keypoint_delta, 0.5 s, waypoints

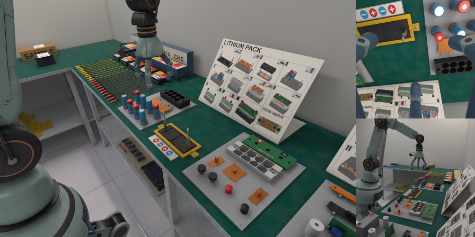R -102 288 657, 0 100 -1, 4 1 100, 101, tips 0 -63 147, 49 28 147, -49 28 147. Base. Camera 490, -3 57 82, 100 5 0

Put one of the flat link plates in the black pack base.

R495578590448501547552501451t500515500i488493500m512493500 B500500500
